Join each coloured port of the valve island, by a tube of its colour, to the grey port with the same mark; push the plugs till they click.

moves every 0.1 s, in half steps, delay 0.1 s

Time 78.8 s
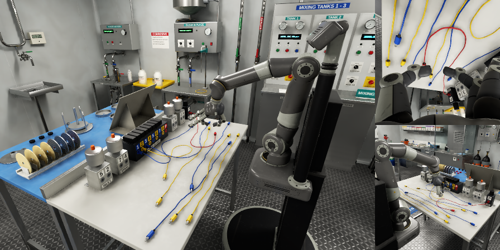C525 R537635541490595528401489501024t500475658i530623658m500522660r470624657e626538475

R560530529503536492500
R560532529506536493500
R560536529506536493500
R558542530504532494500
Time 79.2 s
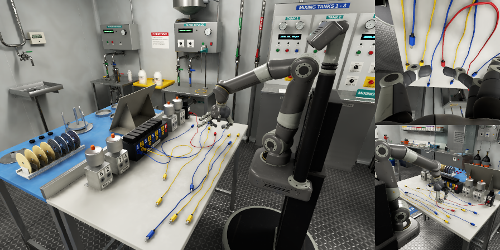C525 R551641547503595532404493529024t500475658i530623658m500522660r470625657e624538474

R553548527502524495500
R538542518501512497500
R521532508
R508518503
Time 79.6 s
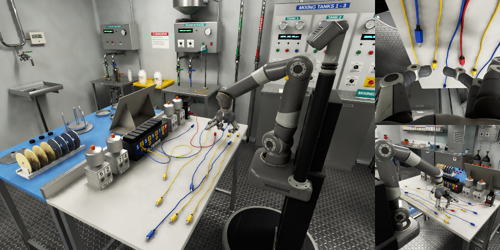C525 R563651553512594532411496546024t500475658i530623658m500522660r470625657e621537477

hold
hold
R501506502500502500500t500503500m500497500
R503516507499506498500t500501499i500501499m500498499r500499500
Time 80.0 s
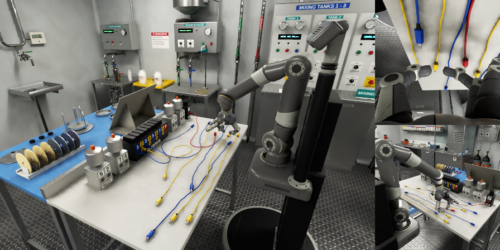C525 R564654553512594532411496546024t500475658i530623658m500522660r470625657e620537478

R503524512499510498500t500503498i500499501m500495498r500497503
R504528514500510500500t500500499i500501498m500499500r500501499
R505528511500508500500t500501499i500501499m500497499r500499501
R502524506500506500500t500502501i500503498m500500501r500501499
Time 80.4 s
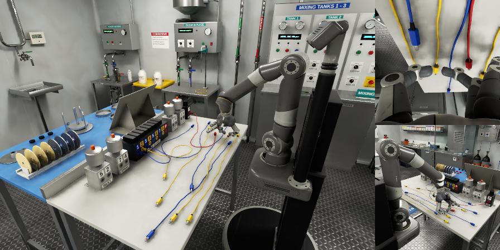C525 R564658556515594531414497551018t500477657i530622659m500519659r470624658e617537483

R502520504t500501500i500503497m500499500r500502498
R501516502t500502500i500500499m500496499r500501499
R501512502t500501500i500501499m500499500r500503497
R501510502m500501501r500504496
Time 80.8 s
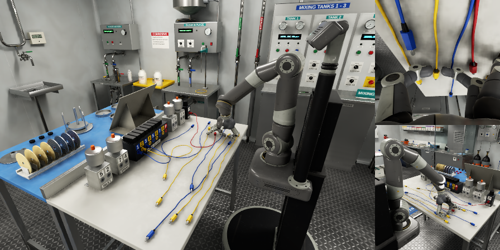C525 R565663557515594531416496554016t500478657i530625657m500517659r470621660e614536487

hold
Rt500500501
Rr500503497
Ri500497503
Rt500503501m500496500r500504496
Rt500504501i500498502m500495500
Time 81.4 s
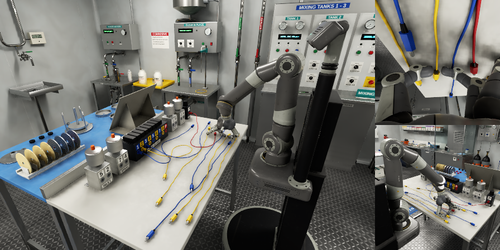C525 R565664557514594531416495553016t500479657i530627655m500518660r470620661e614536487

Rt500504501m500495500
Rt500504501m500495500
Rm500495500
Rt500503501m500495500
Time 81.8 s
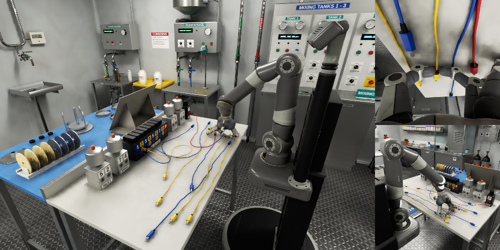C525 R565664557514594531416495553006t500483657i530627655m500513660r470620661e614536487

Rt500503501m500495500
Rt500499500m500499499
Rt500501499i500496504m500496497r500502498
Rt500502499i500493506m500495497r500499501
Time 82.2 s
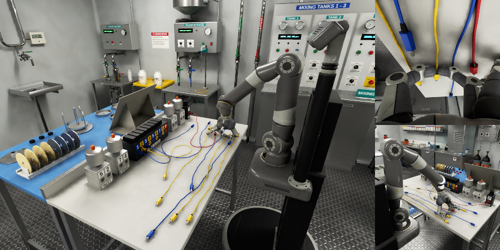C525 R565664557515594531416496553001t500485658i530626655m500509661r470620661e614536487

R500504500r500497502
Ri500492507r500497502
R500502500r500497502
R499490498r500494504
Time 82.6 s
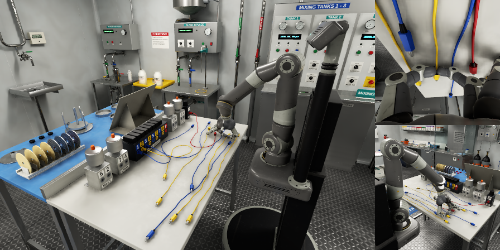C525 R565664557514594531416495553000t500485657i530626656m500509660r470616664e614537487

R498480496r500493505
R499484498i500493506r500494504
Ri500492506m500497499r500496503
Ri500495504r500498501
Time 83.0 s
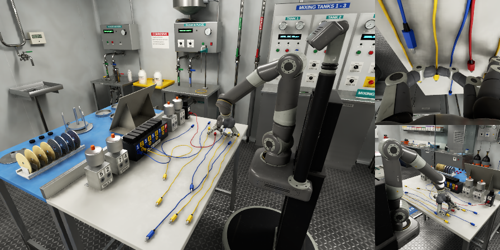C525 R564661556515594531416496553000t500485658i530619662m500509660r470610668e615537485

Rt500502499r500500499
R497494497i500498501r500501499
R478476485i500499500m500496498
R458456472500498500500i500499500
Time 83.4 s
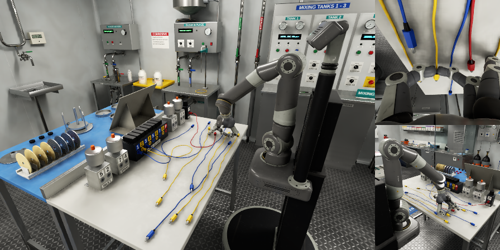C525 R564660556516594530416497554000t500485658i530613666m500509660r470608669e615537485

R440458462500492500500i500496502r500499501
R432470457499486503500t500503499i500494504m500495498r500497502
R435482460498478505500i500493505m500494497r500495503
R442488466498470505500i500493504m500495498r500495503
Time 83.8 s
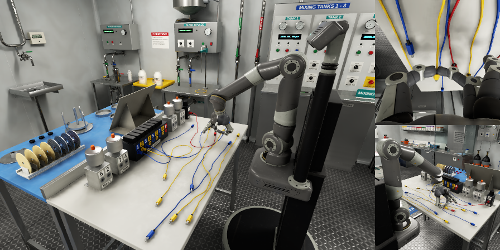C525 R552652549513594531413496548000t500485658i530609668m500509660r470609669e616537483

R448492470496468506500m500494497r500495503
R451494471496470506500t500504498i500495502r500494503
R453494470496470506500i500495503m500493496r500495503
R451496471496468506500t500505497i500494503m500492495r500495502
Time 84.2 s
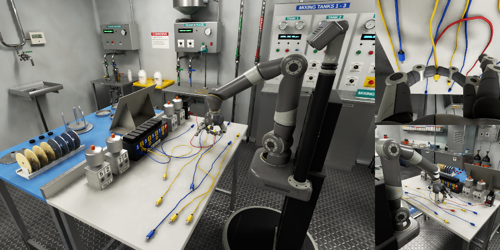C525 R540650541502595531404493527000t500485658i530602673m500508661r470602673e617537483

R450498474499468507500r500495502
R451498473499470507500i500496502
R451498471496470506500r500498501
R450500474496468506500
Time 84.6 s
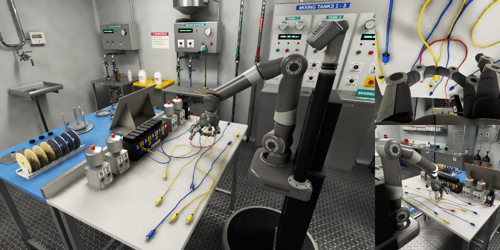C525 R528649535491595529401489503000t500485658i530596676m500508660r470596675e616537484

R450502475496468506500
R450500475496470506500
R450500474497470508500
R450500474497468508500
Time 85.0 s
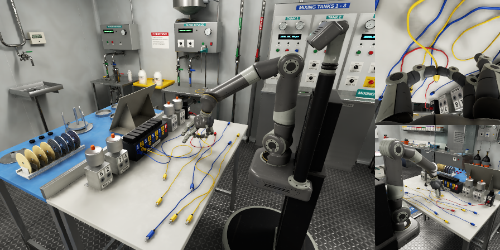C525 R517649529481595523403486480000t500485658i530595676m500508660r470595676e613537487

R450500475496468506500
R450502475496470506500
R449502476499470507500
R449502476499468507500
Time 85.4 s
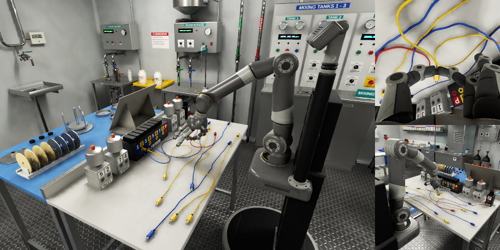C525 R505649523472595515412481457000t500485658i530595676m500508660r470595676e609537491

R447504477496468506500
R447504477496470506500
R448504479496470506500
R449504478496468506500e468510537
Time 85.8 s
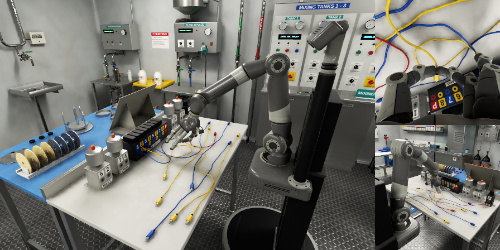C525 R493650517465594506425476438000t500485658i530595676m500508660r470595676e602538496

R446504482497468508500
R445504482497470508500
R437506479496470506500
R429508482498472505500
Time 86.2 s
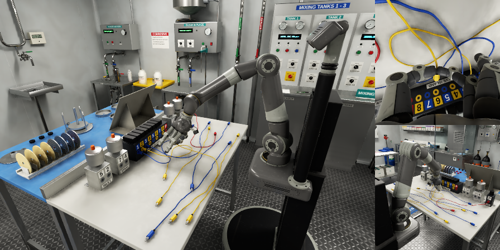C525 R481651512461592495444472422000t500485658i530595676m500508660r470595676e594541505

R428508489498482505500
R436506497499490503500t500504498m500493496r500499500
R454504504t500505498m500492496
R471504508t500504498m500493496
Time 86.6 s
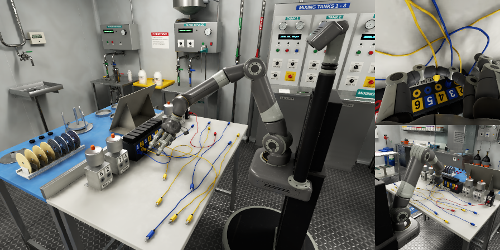C525 R466653510461591487457470415000t500485658i530595676m500508660r470595676e582547514

R488500503
R496498502t500502499i500503499m500496498r500503499
Ri500507497r500507497
Ri500508496r500509496
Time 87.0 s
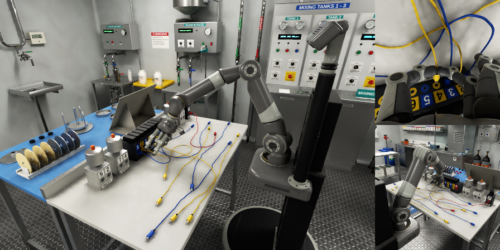C525 R461653511461591487457470415000t500486658i530596676m500508660r470595676e578549515

Ri500507496r500508496
R501500502494500502500i500505497r500506497
R497498503489500505500
R495498504481498506500i500502498m500495497
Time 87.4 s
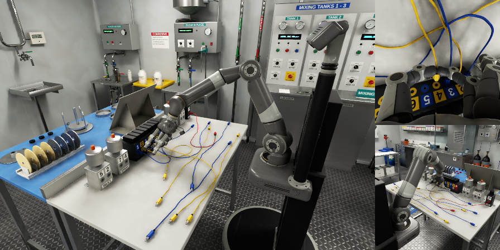C525 R461653511460590486458468415000t500485658i530604672m500508661r470604672e579549516

R493498503475498507500i500502499r500501499
R492498508470498506500t500503498i500501499
R494498507466496508500t500504498i500498501m500494497r500498501
R493498505466496508500i500494503m500493496r500495503
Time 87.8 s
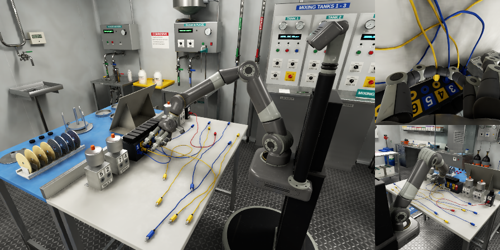C525 R460653511456585470460452422000t500485658i530607670m500508661r470606670e580552526

R492498506471498508500t500505498i500493504r500492504
R488498507479500507500t500504498i500493504r500493504
R486500508488500503500i500495503m500494497r500494503
R488500507t500503499i500501500m500496498r500501500
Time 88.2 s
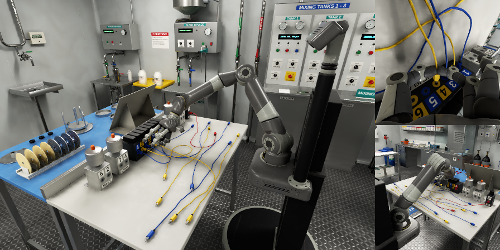C525 R458652512452574453465434433000t500486658i530599674m500508661r470599674e581559540

R489500505i500505497r500505497
R489500505i500507496r500507496
R487500505m500495497r500506496
Ri500504498r500504498
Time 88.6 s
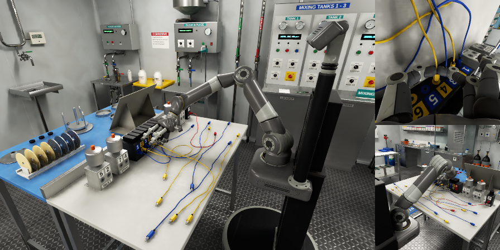C525 R455652513452573451465433435000t500486658i530602673m500508661r470602673e579562541

Rt500503498m500494497
Rt500504498i500499501r500499501
Ri500495503m500493496r500495503
R497500503499500503500t500505497i500494503m500492495r500493503
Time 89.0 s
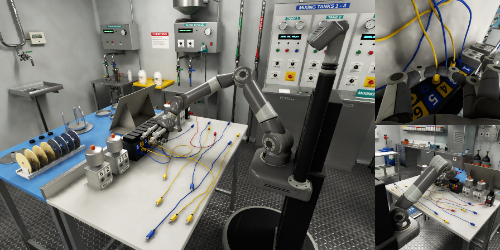C525 R455652513453573451465433435000t500486658i530605671m500508661r470605671e578562541

R498500505490498507500m500491495r500494503
R497502508482496510500i500496502r500494503
R495502509489500509500i500495502r500496502
R492500508497506508500
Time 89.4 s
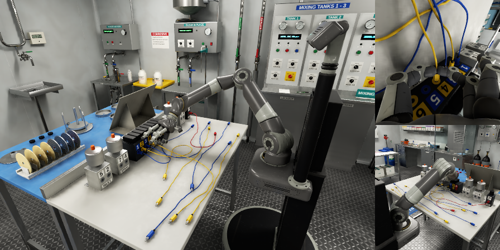C525 R455652514450567444469426440000t500486658i530599674m500508661r470598675e579566547

R493498503502508504500
R493500505502510504500
R490500507
R485500511
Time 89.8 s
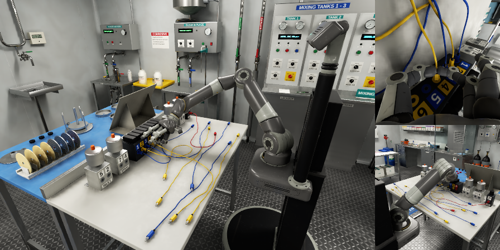C525 R454652514445565448468426441000t500486658i530595676m500508661r470596676e581566548

R480500515
R478498516
hold
hold
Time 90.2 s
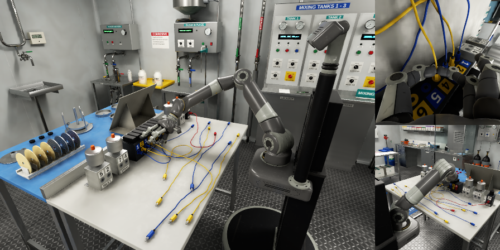C525 R452652515445565447468425442000t500485658i530595676m500508661r470596676e580567548

R492500506
R496500502t500502498i500507497m500497496r500507497
R498500501t500495499i500520489m500507498r500517491
R501498502t500491500m500513500r500526483
